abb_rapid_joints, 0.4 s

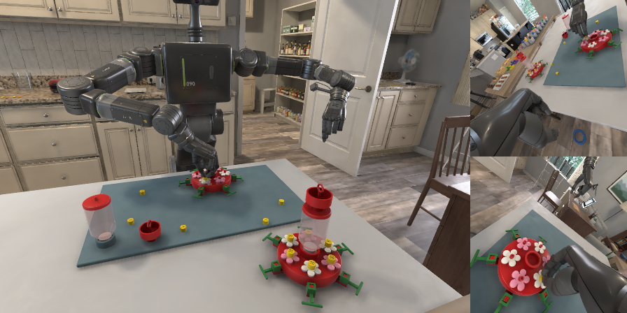R joints 72 40 -89 100 93 -48 -33, 419 -56 77, 1 0 -100, 7 100 0, 0, tips 15 43 123, 23 54 124, 6 56 125, -10 40 62, -21 39 56. L joints 36 85 -41 100 108 -55 -40, 412 413 164, 0 -1 -100, -70 71 -1, 16, tips 15 -25 125, 15 -69 125, 6 -43 74, -10 -41 65, -22 -39 60. Torso joints 329. Base. Camera 1160 -194 462, -87 29 -39, 31 95 2
T_ROB_R: MoveAbsJ [72.0,39.5,-89.4,99.8,92.8,-48.1,-33.2], vmax, fine, tool0;
T_ROB_R: g_MoveTo 0.0;
T_ROB_R: Set_thumb [15.2,42.6,123.3];
T_ROB_R: Set_index [23.3,53.7,124.4];
T_ROB_R: Set_middle [6.4,56.5,125.0];
T_ROB_R: Set_ring [-9.7,40.0,62.0];
T_ROB_R: Set_little [-21.0,39.1,56.1];
T_ROB_L: MoveAbsJ [36.3,85.1,-40.7,100.2,108.4,-55.0,-40.3], vmax, fine, tool0;
T_ROB_L: g_MoveTo 16.2;
T_ROB_L: Set_thumb [14.7,-24.9,124.7];
T_ROB_L: Set_index [15.0,-68.8,125.2];
T_ROB_L: Set_middle [6.4,-43.4,74.3];
T_ROB_L: Set_ring [-10.1,-40.7,65.5];
T_ROB_L: Set_little [-21.6,-39.3,59.6];
Set_torso [329.2];
Set_base [0.0,0.0,0.0];

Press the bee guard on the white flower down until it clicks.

T_ROB_R: MoveAbsJ [70.3,39.5,-89.9,99.0,92.1,-47.0,-34.5], vmax, fine, tool0;
T_ROB_R: Set_thumb [16.1,53.5,119.0];
T_ROB_R: Set_index [22.2,49.6,123.4];
T_ROB_R: Set_middle [5.5,50.5,121.8];
T_ROB_R: Set_ring [-9.7,41.0,58.2];
T_ROB_R: Set_little [-21.3,40.4,52.6];
T_ROB_L: MoveAbsJ [36.4,85.0,-40.6,100.0,108.3,-55.2,-40.2], vmax, fine, tool0;
T_ROB_L: g_MoveTo 16.1;
T_ROB_L: Set_thumb [14.8,-24.9,124.8];
T_ROB_L: Set_index [14.4,-69.3,125.2];
T_ROB_L: Set_middle [6.3,-43.7,73.9];
T_ROB_L: Set_ring [-10.2,-40.8,65.6];
T_ROB_L: Set_little [-20.7,-39.3,58.9];
Set_base [-0.1,-0.1,0.0];
